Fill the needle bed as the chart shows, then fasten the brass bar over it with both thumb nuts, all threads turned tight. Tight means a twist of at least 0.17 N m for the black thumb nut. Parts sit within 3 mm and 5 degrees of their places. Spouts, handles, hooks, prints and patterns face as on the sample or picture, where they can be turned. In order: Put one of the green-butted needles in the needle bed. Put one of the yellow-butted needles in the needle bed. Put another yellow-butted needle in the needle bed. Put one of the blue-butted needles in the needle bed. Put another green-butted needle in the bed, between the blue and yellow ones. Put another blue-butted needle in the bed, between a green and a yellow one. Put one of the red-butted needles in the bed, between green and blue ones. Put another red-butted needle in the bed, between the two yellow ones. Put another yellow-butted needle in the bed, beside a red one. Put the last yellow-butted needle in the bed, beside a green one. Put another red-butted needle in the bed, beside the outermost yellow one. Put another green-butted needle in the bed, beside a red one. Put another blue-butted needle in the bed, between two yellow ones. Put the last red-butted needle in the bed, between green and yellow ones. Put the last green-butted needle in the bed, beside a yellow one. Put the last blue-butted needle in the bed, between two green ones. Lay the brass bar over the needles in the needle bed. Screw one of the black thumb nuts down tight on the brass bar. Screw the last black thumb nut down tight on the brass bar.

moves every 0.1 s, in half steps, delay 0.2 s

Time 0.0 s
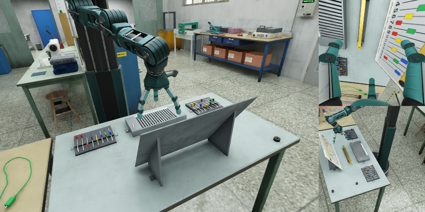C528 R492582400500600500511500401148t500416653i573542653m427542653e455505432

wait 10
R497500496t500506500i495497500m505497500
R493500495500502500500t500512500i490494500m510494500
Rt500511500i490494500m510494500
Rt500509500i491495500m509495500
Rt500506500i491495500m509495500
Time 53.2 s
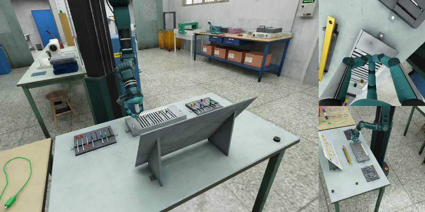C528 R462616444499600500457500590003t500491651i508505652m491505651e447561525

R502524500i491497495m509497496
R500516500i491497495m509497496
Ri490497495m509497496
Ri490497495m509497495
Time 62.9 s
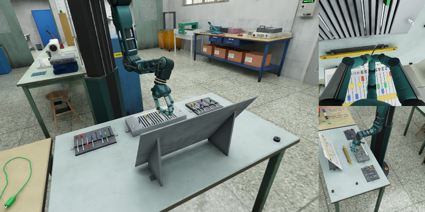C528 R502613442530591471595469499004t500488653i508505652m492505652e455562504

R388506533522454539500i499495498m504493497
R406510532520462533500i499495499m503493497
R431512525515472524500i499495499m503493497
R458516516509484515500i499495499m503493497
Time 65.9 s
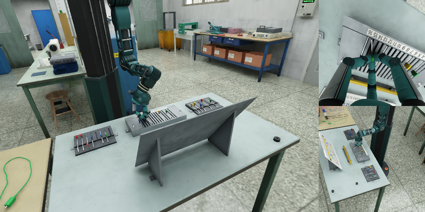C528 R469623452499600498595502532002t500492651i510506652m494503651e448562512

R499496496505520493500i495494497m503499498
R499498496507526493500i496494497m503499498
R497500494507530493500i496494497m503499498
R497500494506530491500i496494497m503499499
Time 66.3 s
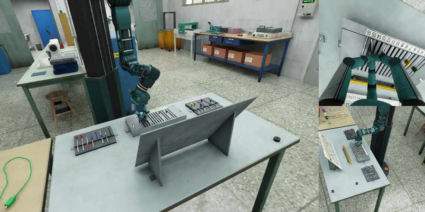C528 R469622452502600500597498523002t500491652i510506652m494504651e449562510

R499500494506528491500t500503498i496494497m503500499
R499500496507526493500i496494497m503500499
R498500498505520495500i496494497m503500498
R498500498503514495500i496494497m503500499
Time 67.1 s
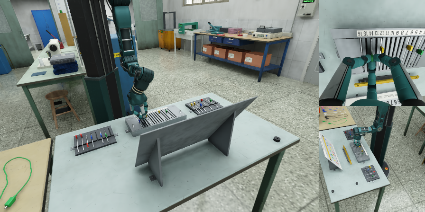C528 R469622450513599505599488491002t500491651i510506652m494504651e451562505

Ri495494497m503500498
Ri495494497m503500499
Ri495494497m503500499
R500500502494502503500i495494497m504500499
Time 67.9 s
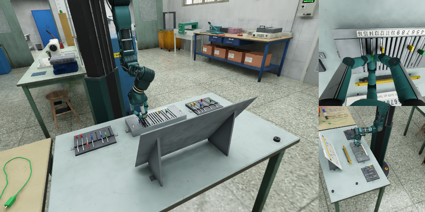C528 R468622450510599502599490490002t500491651i510506652m494504651e451562507

R500508498505500503500i495493496m504499498
Ri495493496m504499498
Ri495493496m504499498
R500500502i495493496m504499498
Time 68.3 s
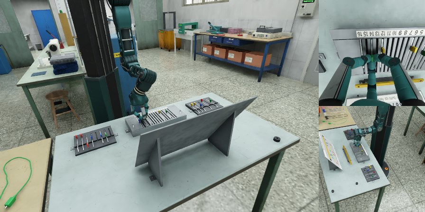C528 R469624450508600504599493490002t500491651i509505652m494503651e451562505

Ri495493496m504499498
Rt500503499i496495497m503499498
R500502500t500501500i499499500m501500500
Rt500499500i501500500m499500500
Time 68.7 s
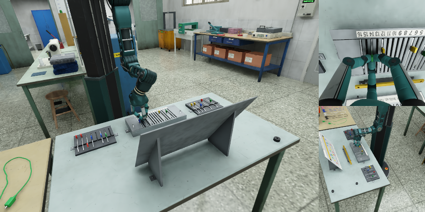C528 R469624450508600504599493490002t500491651i509505652m494503651e452562505

Rt500499500i501501500m499501500
Rt500498500i502501500m498501500
Rt500497500m497502500
Ri502501499
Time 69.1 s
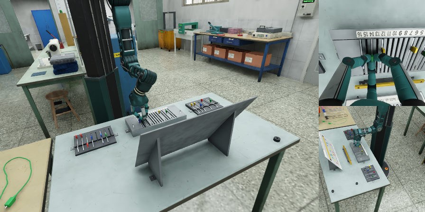C528 R469624450507600504599493490004t500489652i511506653m493504651e452562505

Rt500498500i502501500m496502501
Rt500498500m496502501
hold
hold
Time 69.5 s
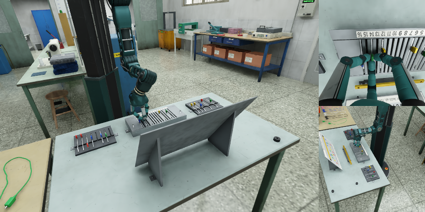C528 R469624450508600504599493490010t500486652i512507652m490506651e452562505

hold
hold
R500498500
R500496500
R500492500493500497500
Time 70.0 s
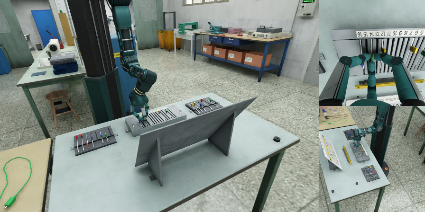C528 R469624450508600504599493490014t500485652i513508652m487507652e452562505

R498486502489500494500m499501501
R498478502486500492500
R498474502487502494500
R496480499491502496500
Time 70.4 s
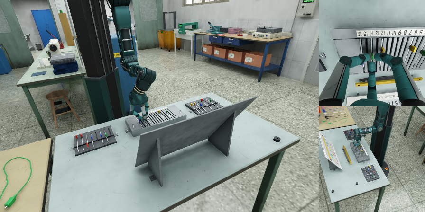C528 R469622450510599499599490490014t500485652i513508653m487508652e449562509

R486490492498500498500
R466494482500498502500
R445496470501498504500
R423498460503500506500
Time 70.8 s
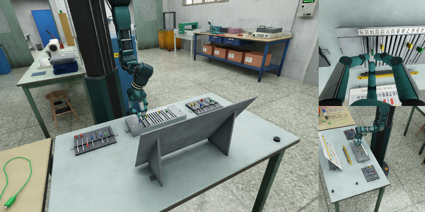C528 R467619450513599494599487490015t500485652i513508653m486508653e448562511

R408500452503500506500
R397500448501500508500
R394500447501500508500
R394500447503500507500
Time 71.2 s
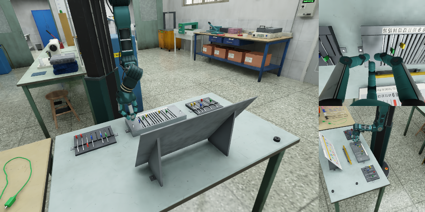C528 R452618442510599496599490490015t500485652i513508653m486508653e449562507

R396502446503498507500
R396502446502498510500
R399502448501500508500
R410502452501500508500
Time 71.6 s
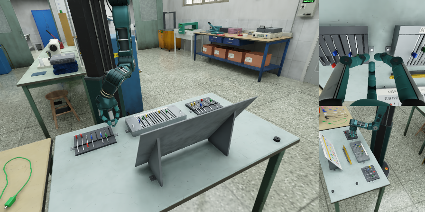C528 R430618431506600498599494491015t500485652i513508653m486508653e448561497

R425504461
R450516475501500504500
R473528485501500504500
R489536494
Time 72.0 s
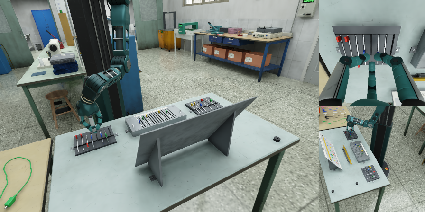C528 R410619422501600500600499491015t500485652i513508653m486508653e443558485

R498534498
R502526502
R502514500
hold
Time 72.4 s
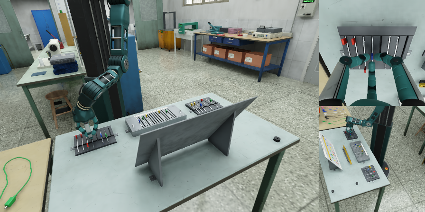C528 R406626420500600500600500491015t500485652i513508653m486508653e441557481

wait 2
Rt500502501i497498500m503498500
Rt500504501i496497500m505497500
Rt500504500i495497500
Rt500506500i495497500m505497500
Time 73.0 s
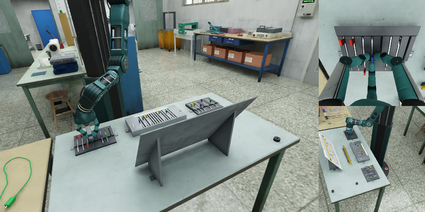C528 R407628420500600500600500491014t500485652i513508653m487508653e441557481

Rt500506500i495497500
Rt500503499i496498498m504498498
Rt500505496i492495494m508495494
Rt500507495i489494492m511494493
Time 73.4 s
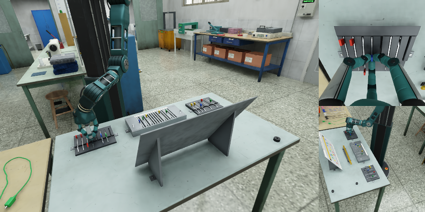C528 R407627420500600500600500491005t500490654i509505654m491505654e441557481

hold
R498494502i491495494m509495495
R498482502
R500462502t500507496
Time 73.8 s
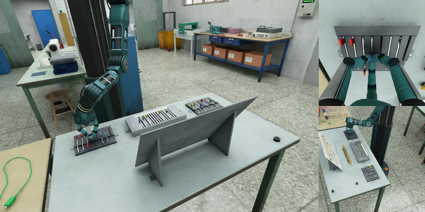C528 R407628420500600500600500491003t500490652i508505652m492505652e441557481

R504448499498502498500
R513448493493508495500m507496496
R526454485486520492500
R546464473473538487500
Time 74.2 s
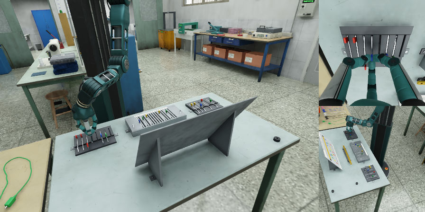C528 R407621420500600499600500491002t500490652i508505652m493504652e441557482

R561474466464552482500
R569484467461564477500
R572492470462572471500
R567494475465578468500
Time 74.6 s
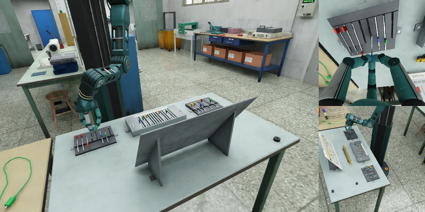C528 R416613414506598481594488467002t500490652i508505652m493504652e443558484

R558494483469580467500
R551494490473580466500i491494495m506497496
R547498499479580465500i491494495
R543504510485582464500i492493495
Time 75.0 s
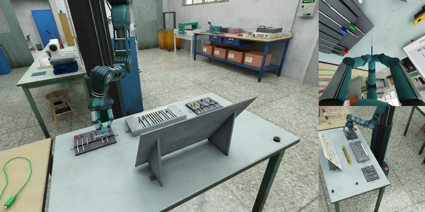C528 R430611408507588452559458431002t500490652i508505652m493504652e446560489

R540508519489582463500i492493495
R538508527495582462500i492493495m506497497
R537508536501582461500i492493495
R541510545507582462500i492493495
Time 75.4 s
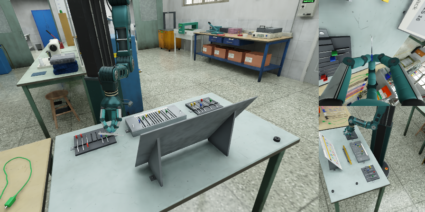C528 R439611409495580441500441420002t500490652i508505652m493504651e447561495

R545512553511580461500i492493495
R551514564517580462500i492493495
R554512571522580463500i492493495
R562506580528578464500t501508496i492493495
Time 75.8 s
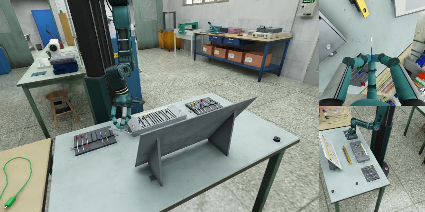C528 R448613419485585450440452436002t500490652i508505652m493504651e448562502

R567502585532574463500i492492495
R567500585534568467500i492492495
R562500580535560471500i492492494
R548504562528544478500i492492494m505497497
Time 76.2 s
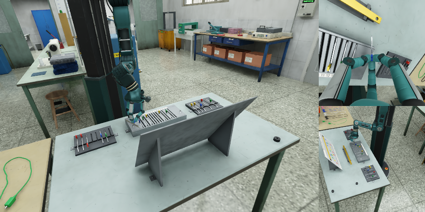C528 R461615435487596476405481475002t500490652i508505652m493504651e449562511

R532510541520528486500t501508496i492492494
R516520521511514492500t501508496i492492495
R505526507t501506497i495494497m502499499
R500522502i495494496
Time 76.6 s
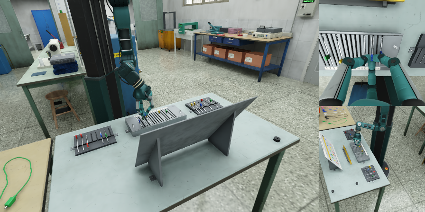C528 R472616449499600499400499507002t500490652i508505652m493504651e448562517

R500514500i494494496
Ri494493496
Ri494493496m502499499
Ri494493496
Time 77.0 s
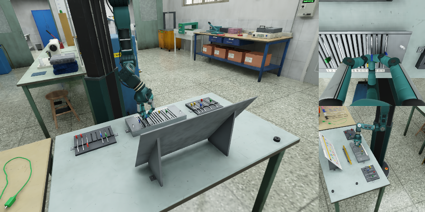C528 R473620450500600500400500509003t500490652i508505652m493504652e448562517

Ri494493496
Ri494493496
Ri494493496
Ri494493496
R500502500i494493496
R498502500502500502500i494493496
R498506500i494493496
R500510500i494493496
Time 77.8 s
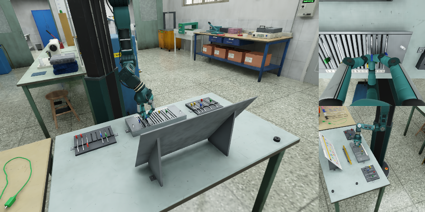C528 R473621450500600500400500509003t500490652i508505652m493504652e448562517

R500512500i494493496
R500510500i494493496
R500508500i494493496
Ri494493496
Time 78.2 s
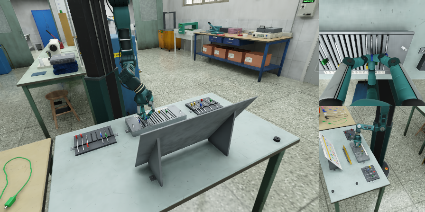C528 R473623450500600501400499509003t500490652i508505652m493504652e448562517

Ri494493496
Ri494493496
Rt500505497i495494496
Rt500502499i498497499m501500500
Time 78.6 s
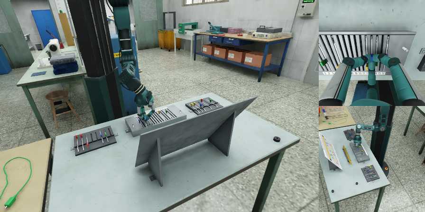C528 R473624450500600501400499509003t500490652i508505652m493504652e448562517

R500502500t500499500i501500500m499500500
Rt500499500m499501500
Rt500498500i502501500m498501500
Rt500498500i502501500m497502500
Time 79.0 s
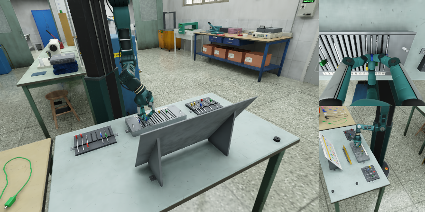C528 R473624450500600501400499509005t500489652i509505652m492505652e448562517

Rt500497500i503502500m497502500
Rm497502500
Rm497502500
Rt500499500
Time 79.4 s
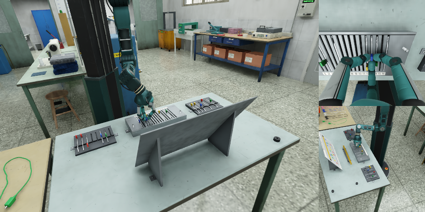C528 R473624450500600501400499509010t500486652i512507652m489506652e448562517

Ri501501500
Rm499501501
R500498500
R500494500
R500490500
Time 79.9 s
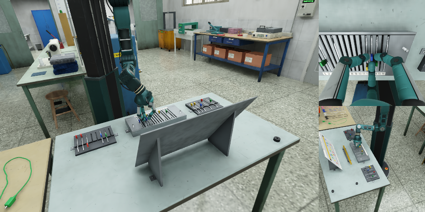C528 R473624450500600501400499509015t500485652i513508652m486508652e448562517

R500482500
R498474500
R489476498
R474486493500504500500
